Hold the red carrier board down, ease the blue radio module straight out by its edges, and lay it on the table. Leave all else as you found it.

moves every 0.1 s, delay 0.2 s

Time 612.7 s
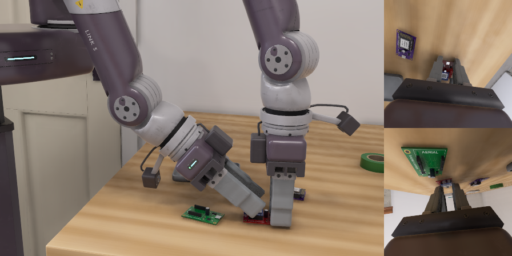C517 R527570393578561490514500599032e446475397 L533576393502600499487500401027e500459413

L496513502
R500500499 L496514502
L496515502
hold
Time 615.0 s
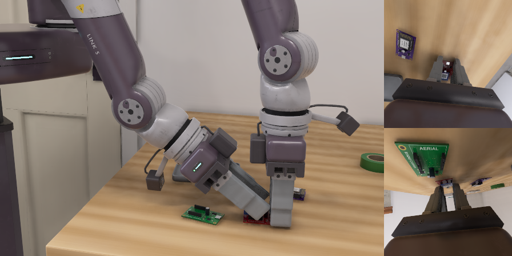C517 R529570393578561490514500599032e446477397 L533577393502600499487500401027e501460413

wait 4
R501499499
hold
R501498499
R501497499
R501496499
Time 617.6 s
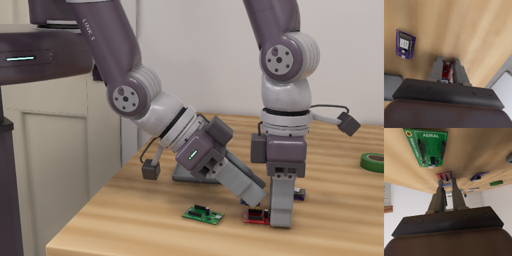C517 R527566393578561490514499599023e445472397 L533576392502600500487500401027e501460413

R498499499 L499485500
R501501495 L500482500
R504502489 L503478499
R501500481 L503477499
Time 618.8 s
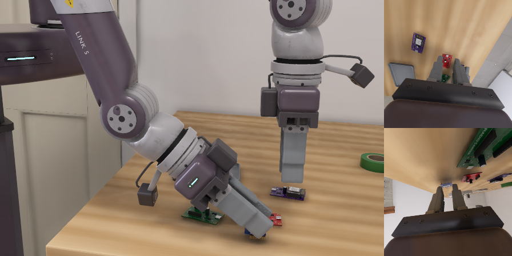C517 R527570379578562489514500599023e445475387 L536560392502600499487500401027e497448417

hold
hold
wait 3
R497499501
hold
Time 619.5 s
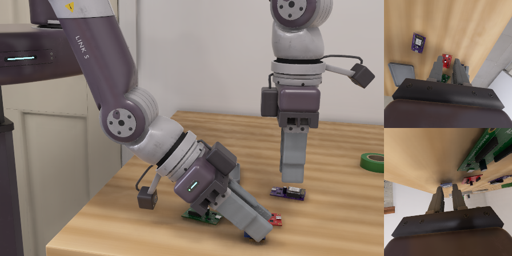C517 R527571379578562489514500599023e446477387 L536560392502600499487500401027e497448417

hold
hold
R499499500500500500513 L499499500500500500509
hold
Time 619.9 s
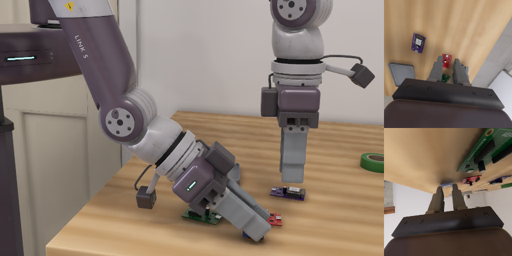C517 R526571379578562489514500599023e446476388 L536560392502600499487500401027e497448417

hold
hold
hold
hold
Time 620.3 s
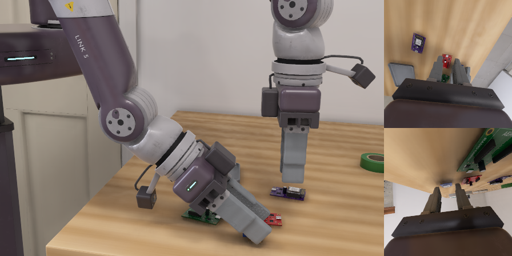C517 R527571379578562489514500599036e446476388 L536560392502600499487500401028e497448416

R498498501
R498494501
R496488501
R491480501
R486476502
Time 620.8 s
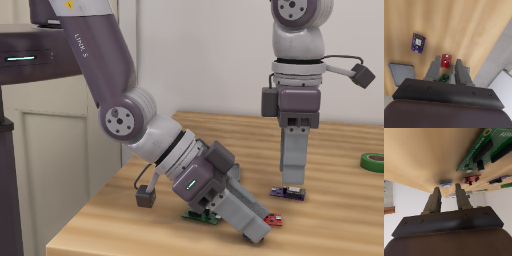C517 R526571379578562489514500599036e445475388 L536560392502600499487500401036e497448416

R482476502
R482481502
R487488502
R493494501
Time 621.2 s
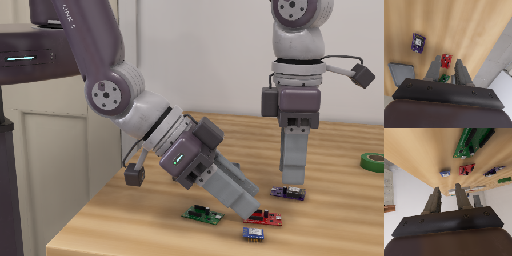C517 R521562380578562489514500599036e443466388 L536560392502600499487500401036e497448416

R496497501
R498498500
hold
hold
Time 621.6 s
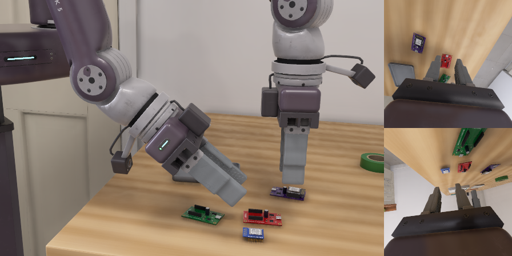C517 R518559380578562489514500599036e441462388 L536560392502600499487500401036e497448416

hold
hold
hold
hold
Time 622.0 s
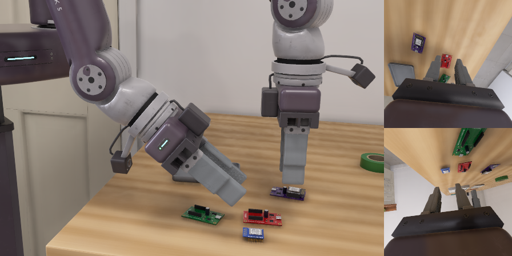C517 R518559380578562489514500599036e441461388 L536560392502600499487500401036e497448416

hold
hold
hold
hold
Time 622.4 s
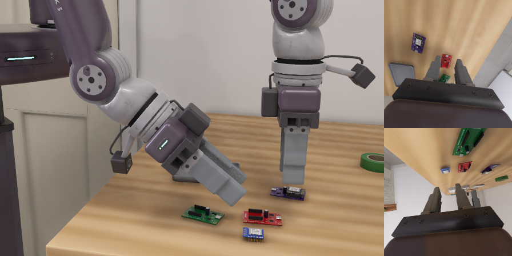C517 R518559380578562489514500599036e441461388 L536560392502600499487500401036e497448416

done
